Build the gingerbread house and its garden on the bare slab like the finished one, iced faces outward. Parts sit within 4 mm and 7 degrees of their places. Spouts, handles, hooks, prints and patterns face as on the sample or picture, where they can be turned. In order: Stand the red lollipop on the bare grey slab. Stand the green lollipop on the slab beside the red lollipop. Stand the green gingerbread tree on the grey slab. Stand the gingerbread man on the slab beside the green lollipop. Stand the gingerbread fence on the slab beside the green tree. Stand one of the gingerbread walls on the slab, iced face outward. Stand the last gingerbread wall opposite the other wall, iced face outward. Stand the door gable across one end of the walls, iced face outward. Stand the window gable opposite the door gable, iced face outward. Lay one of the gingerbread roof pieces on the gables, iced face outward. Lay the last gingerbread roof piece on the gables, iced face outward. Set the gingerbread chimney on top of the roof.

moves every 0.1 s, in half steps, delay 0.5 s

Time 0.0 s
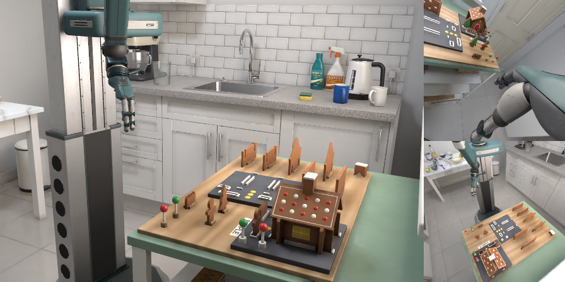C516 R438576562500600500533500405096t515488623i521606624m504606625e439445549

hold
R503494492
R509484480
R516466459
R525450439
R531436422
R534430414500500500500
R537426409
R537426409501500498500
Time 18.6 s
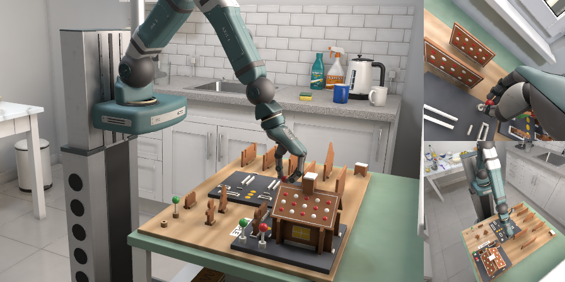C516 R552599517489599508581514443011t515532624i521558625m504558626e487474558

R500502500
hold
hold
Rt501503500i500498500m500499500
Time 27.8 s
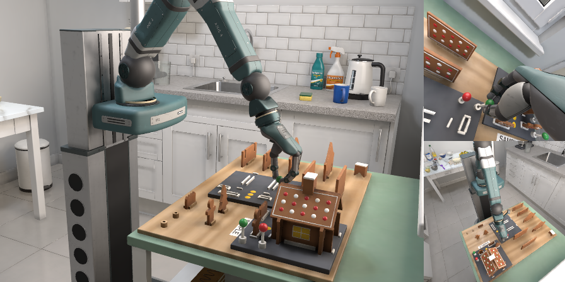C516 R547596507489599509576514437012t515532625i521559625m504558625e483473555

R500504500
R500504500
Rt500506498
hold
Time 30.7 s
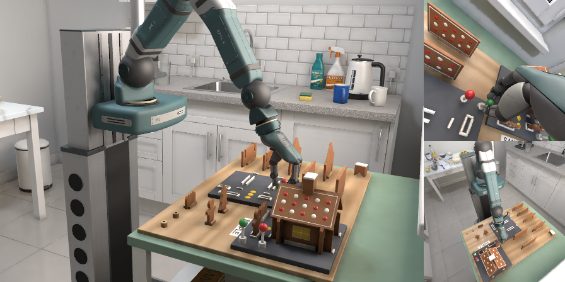C516 R547601507488599508577515438012t515532624i521558625m504558625e486476553

Rt500499500i500499500m500499500
Rt500498500i500502500m500502500
hold
hold
Rt500501500i500502500m500503500
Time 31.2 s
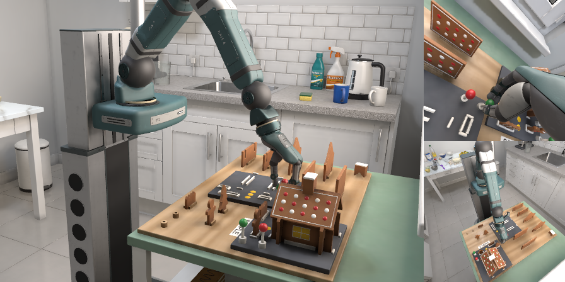C516 R547601507487599507578514440012t515532624i521558625m504558625e486476553

R500498500i500502500
R500496500
R500492500
R500486500
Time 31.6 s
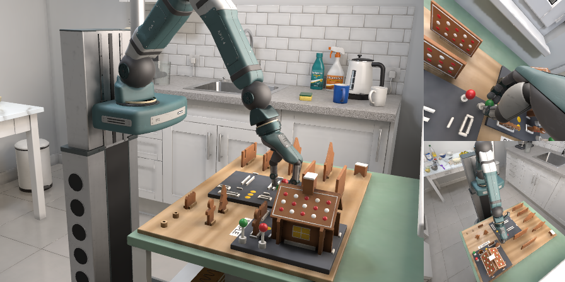C516 R547601507487599507578514440015t515530624i521560625m504560625e486476553

R500476500
R500464500
R500466500
R500482500
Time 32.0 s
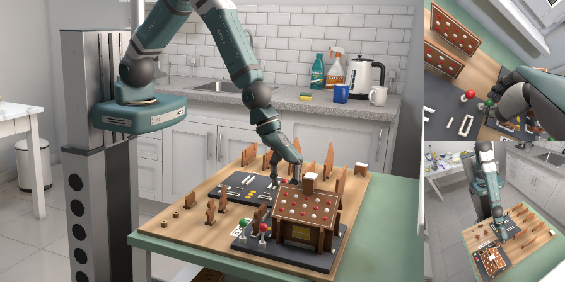C516 R547601507487599507578514440017t515530624i521562625m504562625e486476553

R500496500
hold
hold
Rt500499501i500503501
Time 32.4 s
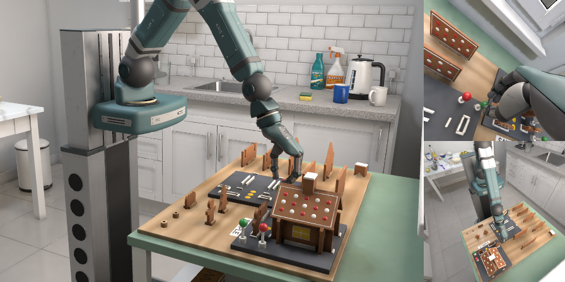C516 R548595507488599507578514440017t515530624i521562625m504562625e484474555

Rt500490502i499513503m500493494
Rt500475502i497528502m501482476
Rt500465499i495534498m502481459
Rt500469497i495529495m502491460
Rt501480496
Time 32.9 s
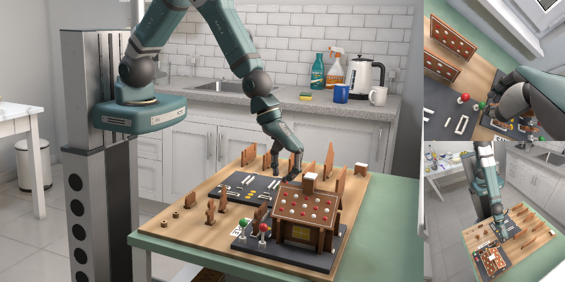C516 R547594507487599507578514440017t515530624i521562625m504562625e483473556

Rm500501491
Rt500496499m500500497
Rm500500498
hold
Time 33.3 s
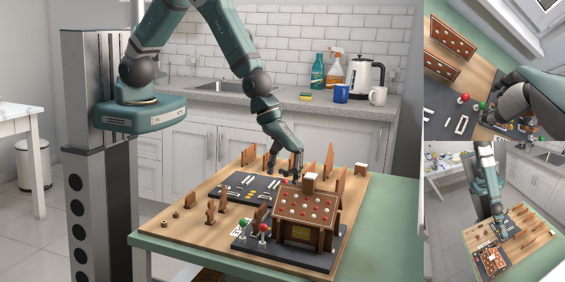C516 R547594507487599507578514440044t515508627i518589628m505544600e483473555

R498490499502500501500t500516501i500483500
R498474499502504501500t500512502i500482498
R489456494510522497500t500512500i500485493
R473446486522550493500t500508495i500494492
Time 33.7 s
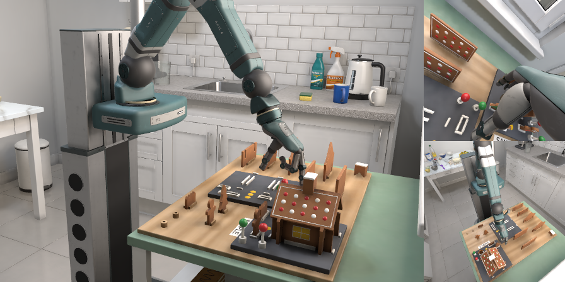C516 R547594507487599507578514440072t515488623i515606624m506543575e483473555

R458452479531576490500t500510489i500496493
R449472476538592488500t501510497i500493498m500500499
R442492478539600486500t500498502i500499498m499500500
R439504481536604487500t500499498m500500501
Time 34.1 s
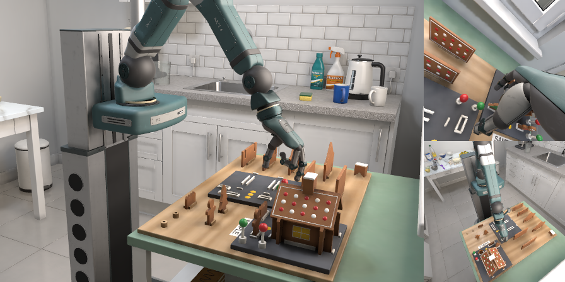C516 R547590507488599509577515438052t515499625i515588623m506544574e482472556

R438508485536604489500t500504497i500498500m500500499
R436508489533606490500t500515496i501489499m500500497
R437510493531608490500t500501496i500501500m501500500
R437508498530608491500t500502500i500498499m500500499
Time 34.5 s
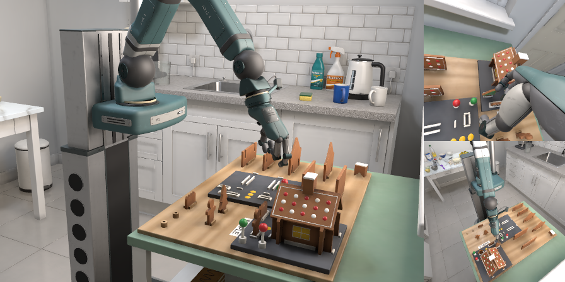C516 R538582504512593536527531409037t516510620i515580615m506544574e473467557

R441506501527608495500t499492498i499507500m500500502
R444506502527608496500t500496498
R447506505524610498500
R452506509521610501500
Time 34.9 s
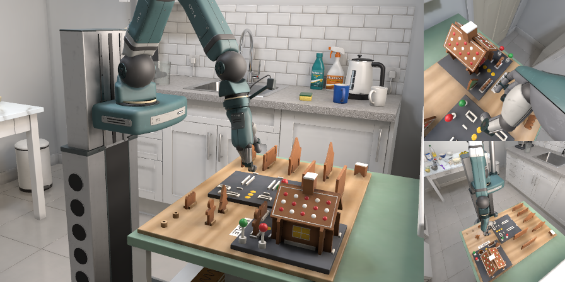C516 R528583502544583536471551419027t516517617i516575614m506544572e470466557

R456514510520606503500
R463526509517602506500
R474538508513580506500
R485542506507546504500
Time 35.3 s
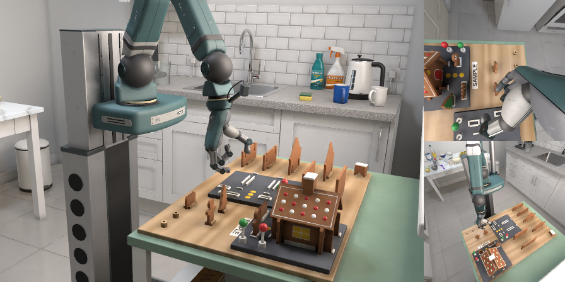C516 R517584501565576507428564472036t515512614i515582614m506544574e466464558

R495532502502520501500
R498516499
hold
hold
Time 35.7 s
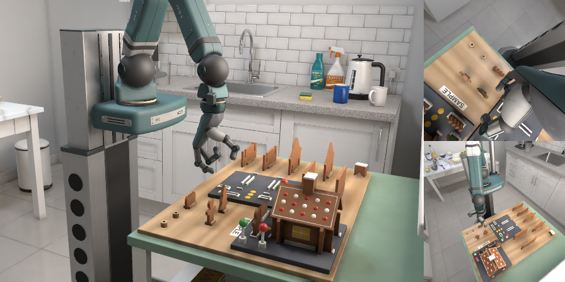C516 R509588501554579471430562536037t516511613i515583614m506544574e466464558

hold
Ri505494504m500497503
hold
Ri505492502m500497503
